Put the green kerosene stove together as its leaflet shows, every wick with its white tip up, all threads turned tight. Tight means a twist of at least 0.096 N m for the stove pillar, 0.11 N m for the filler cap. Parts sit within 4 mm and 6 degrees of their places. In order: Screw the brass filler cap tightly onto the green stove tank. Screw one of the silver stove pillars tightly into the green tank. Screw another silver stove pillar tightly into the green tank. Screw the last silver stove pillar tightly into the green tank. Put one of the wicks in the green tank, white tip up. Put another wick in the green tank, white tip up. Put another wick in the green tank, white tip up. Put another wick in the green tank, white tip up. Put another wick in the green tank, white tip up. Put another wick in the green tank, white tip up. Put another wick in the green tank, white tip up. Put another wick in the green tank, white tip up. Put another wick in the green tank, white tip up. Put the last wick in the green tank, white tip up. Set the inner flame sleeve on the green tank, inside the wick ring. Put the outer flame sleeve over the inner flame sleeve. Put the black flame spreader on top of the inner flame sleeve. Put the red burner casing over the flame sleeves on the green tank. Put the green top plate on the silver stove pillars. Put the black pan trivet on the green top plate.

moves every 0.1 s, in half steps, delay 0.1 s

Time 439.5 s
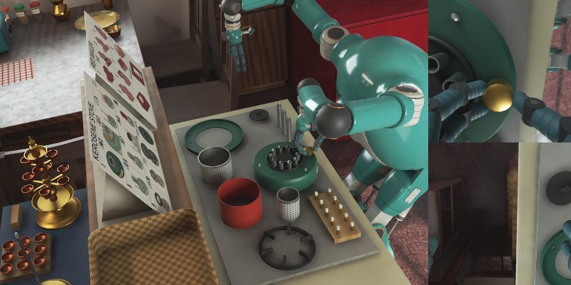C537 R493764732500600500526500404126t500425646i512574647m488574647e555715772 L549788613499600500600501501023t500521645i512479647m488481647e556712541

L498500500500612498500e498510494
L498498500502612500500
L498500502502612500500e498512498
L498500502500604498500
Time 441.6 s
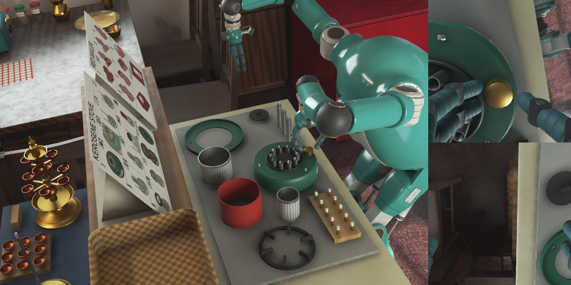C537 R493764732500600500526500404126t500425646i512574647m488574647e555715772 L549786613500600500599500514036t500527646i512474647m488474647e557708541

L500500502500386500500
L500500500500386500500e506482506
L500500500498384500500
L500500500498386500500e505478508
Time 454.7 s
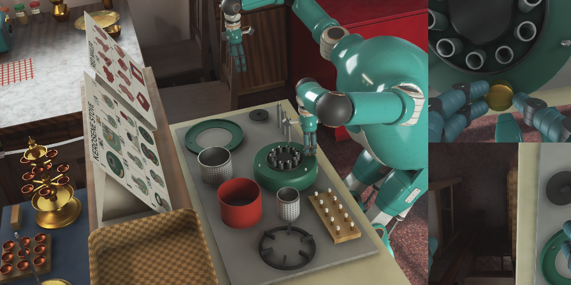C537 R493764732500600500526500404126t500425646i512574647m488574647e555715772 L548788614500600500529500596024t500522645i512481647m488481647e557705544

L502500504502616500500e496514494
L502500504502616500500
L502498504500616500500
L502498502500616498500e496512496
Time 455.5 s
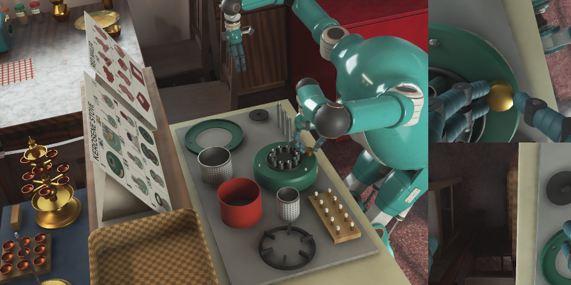C537 R493763732500600500526500404126t500425646i512574647m488574647e555715772 L548788614499600500589501454024t500523645i512482647m488482647e555712541

L502500500500616498500
L502498500500608498500
L502498500500566498500
L502500500500522500500
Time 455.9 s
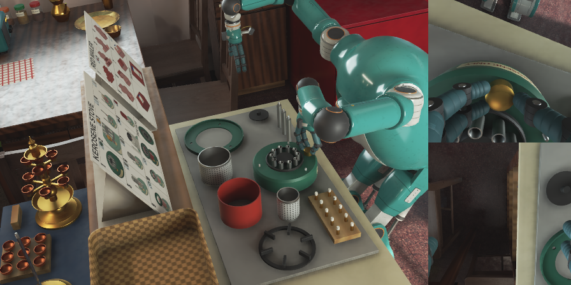C537 R493764732500600500526500404126t500425646i512574647m488574647e555715772 L548788614500600500536500407023t500523645i512482647m488482647e555715541

L502500500500504500500
hold
hold
L502498498500498500500t500494498i500506498m500506498
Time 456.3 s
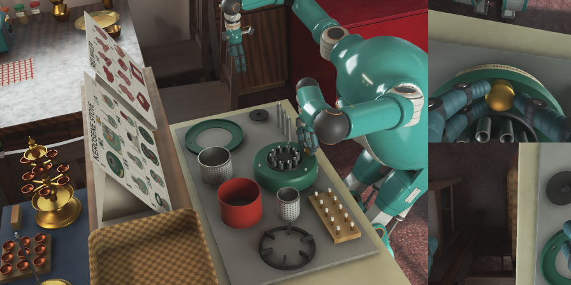C537 R493764732500600500526500404126t500425646i512574647m488574647e555715772 L549788614500600500534500406023t500523645i512482647m488482647e555715541

L502496498500496500500t500498499i500502499m500502499
L502496500500494500500t500501500i500499500m500499500
L502496500500486500500t500503500i500498500m500498500e504486498
L502490500500450500500t500504500i500497500m500497500
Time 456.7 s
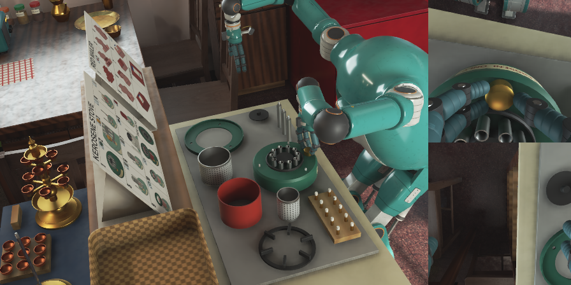C537 R493764732500600500526500404126t500425646i512574647m488574647e555715772 L549787614500600500545500411027t500524645i512481647m488480647e555714541

L500486500500408500500t500505500i500495500m500496500
L500490500500390500500t500502501i500494500m500494500e508478503
L500496500500386500500e506480506
L500500502498386500500t500499500
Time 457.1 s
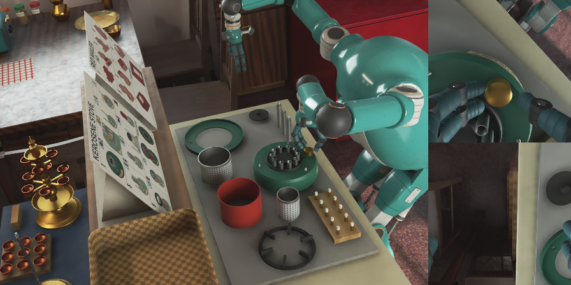C537 R493763732500600500526500404126t500425646i512574647m488574647e555715772 L549785614500600500592500461035t500528646i512475647m488475647e556709541

L500502502498386500500e501484508
L500500500500388502500
L500498500500388502500e505482508
L500500502500386500500m500501499
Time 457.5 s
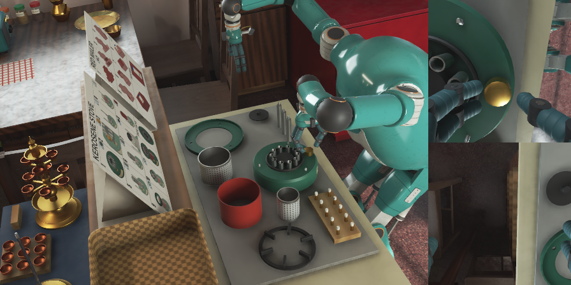C537 R493763732500600500526500404126t500425646i512574647m488574647e555715772 L549785614500600500589500545036t500527645i512474647m488473647e557706542

L500500502500386500500e503482508
L500500500498386500500
L500500500498388500500e503482508
L498500500500388500500e507478509
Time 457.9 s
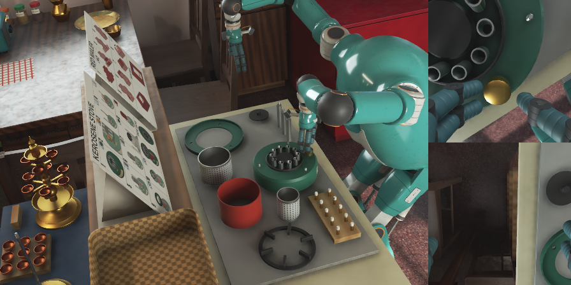C537 R493764732500600500526500404126t500425646i512574647m488574647e555715772 L549786614500600500525500597035t500527645i512474647m488475646e558702544

L498500500500386500500
L500500500500384500500
L500500500498386500500e505478510
L500500500498386500500
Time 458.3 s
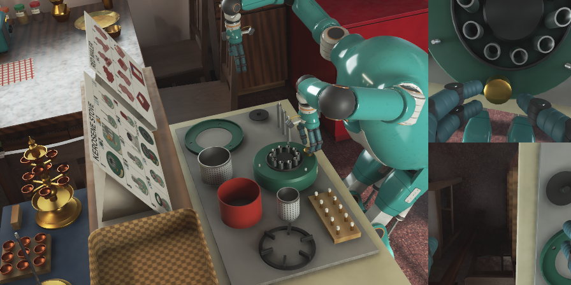C537 R493764732500600500526500404126t500425646i512574647m488574647e555715772 L549786614500600500442500582035t500527645i512474647m488475646e559698546

L498500500500386500500e509476511
L498500498500386500500
L500500498498388500500
L502500500498388500500e507478515
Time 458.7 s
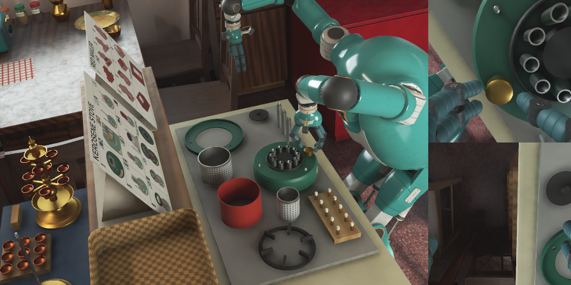C537 R493764732500600500526500404126t500425646i512574647m488574647e555715772 L548786614500600500400500510035t500527645i512474647m488475646e561693548

L500500500498386500500
L500510500498386500500e503478518
L500520498500394500500e500482522
L500514498500434500500e499490514
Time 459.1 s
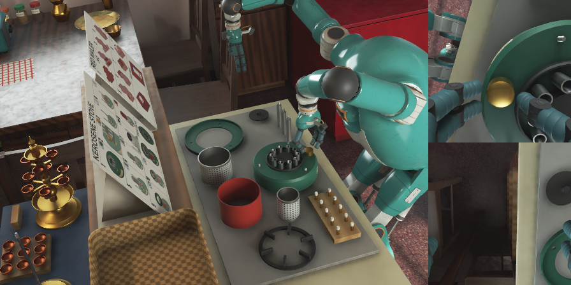C537 R493764732500600500526500404126t500425646i512574647m488574647e555715772 L549788613500600500431500428035t500527645i512474647m488475646e562688552

L500504500500478500500e500498504
hold
hold
Lt500496500i500505500m500504500
Lt500495500i500506500
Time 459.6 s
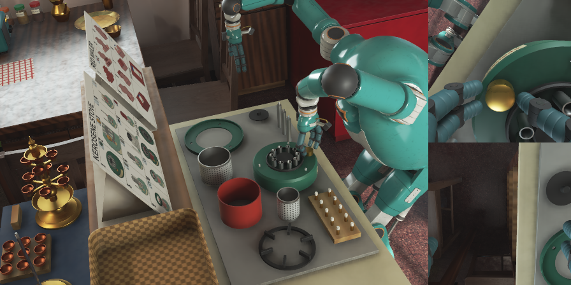C537 R493764732500600500526500404126t500425646i512574647m488574647e555715772 L548788614500600500434500425035t500526645i512474647m488475646e562688553

Lt500495500i500506500m500504500
Lt500501500i500506500m500504500
Lt500501500i500506500m500504501
Li500501500m500504501
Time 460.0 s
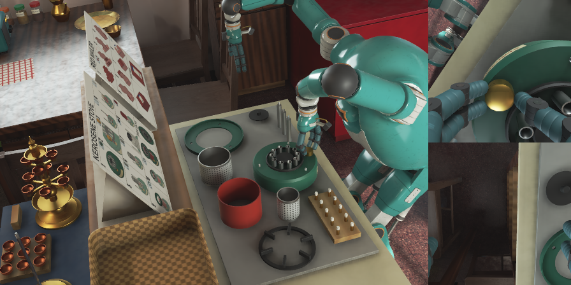C537 R493764732500600500526500404126t500425646i512574647m488574647e555715772 L549788614500600500434500425027t500525646i512481648m488481647e562688553

Li500500499m500505500
Lm500506500
Lt500494498i500507498m500504498
Lt500490497i500510497m500507497
L500500500500506500500t500489496i500510497m500508496
L500500500500538500500t500490497m500508497
L500500500500572500500
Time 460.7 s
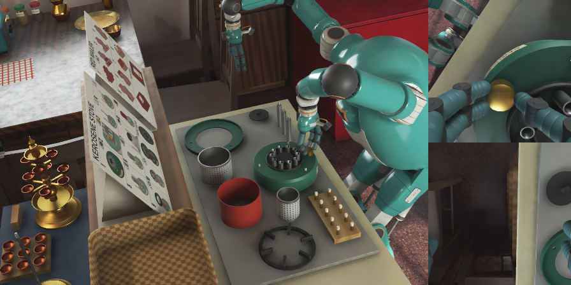C537 R493764732500600500526500404126t500425646i512574647m488574647e555715772 L549788614500600500429500429023t500523645i512483646m488483646e561689552

L498500500500588500500
L498500500502590500500e495516490
L498500502502590500500
L498500502502590500500t500489497i500510497m500509497
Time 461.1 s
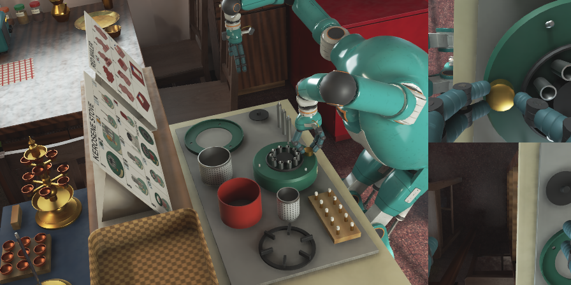C537 R493763732500600500526500404126t500425646i512574647m488574647e555715772 L549788614500600500401500487023t500523645i512483646m488483647e560693550

L498500502502590500500t500488496i500511497
L498500504502586500500t500487495i500512496m500511496e496512496
L498500504500566500500t500487496i500513496
L498500504500544500500
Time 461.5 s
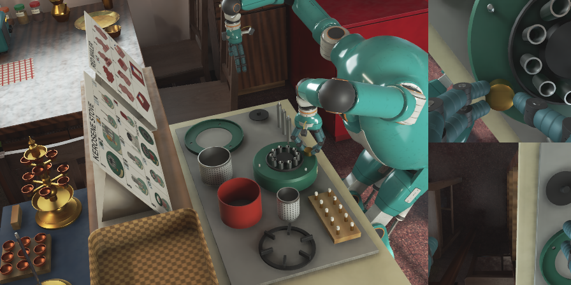C537 R493764732500600500526500404126t500425646i512574647m488574647e555715772 L549788613500600500413500549023t500522645i512482647m488483647e559696548

L498500504502534500500
L498500504502532500500
L498500504502532502500
L498500504500532502500
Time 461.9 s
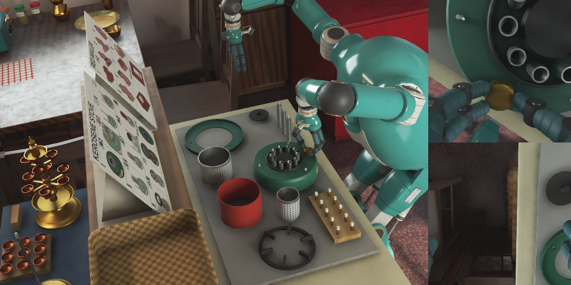C537 R493763732500600500526500404126t500425646i512574647m488574647e555715772 L548788614500600500432500573023t500522645i512482647m488482647e558698547

L498500504500530500500
L498500504502530500500
L498500504502532500500e500500500
L498500504502530500500
